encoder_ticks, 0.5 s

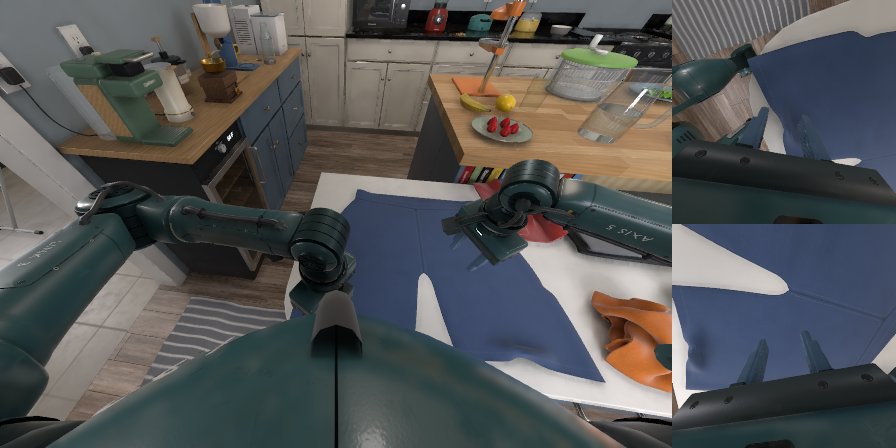R joints 64 68 -72 126 -108 88 -56, 379 -280 903, 11 -4 -99, 93 37 9, 46. L joints 71 19 -88 126 73 -96 -22, 273 18 889, 0 0 -100, 80 -61 0, 42. Torso joints 390. Base. Head 0 49. Camera 107 0 1315, 66 0 -75, 0 -100 0
2774,2824,1229,3476,822,3055,1415,46,2859,2264,1042,3478,2877,950,1800,42,390,0,0,2048,2049,2603

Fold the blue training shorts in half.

2839,2616,1217,3279,773,3079,1204,46,2885,2328,1038,3499,2896,973,1568,42,390,0,0,2048,2049,2603
